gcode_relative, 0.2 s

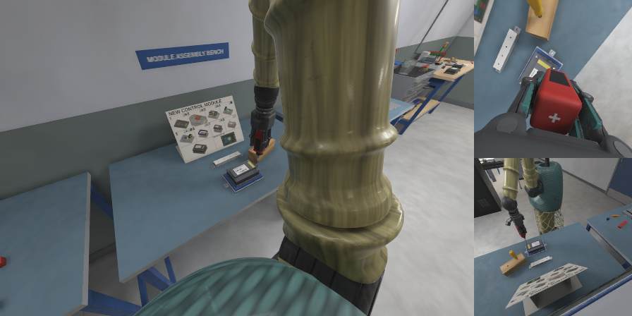R 460 -518 1089, 3 -1 -100, -99 -13 -2, 42. Base. Head -43 42. Camera 111 -58 1513, 54 -51 -67, -68 -73 0

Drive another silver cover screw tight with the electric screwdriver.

G91 G1 X-0.4 Y0.4 Z-3.6 A0.0 B0.0 C0.0 S32.9
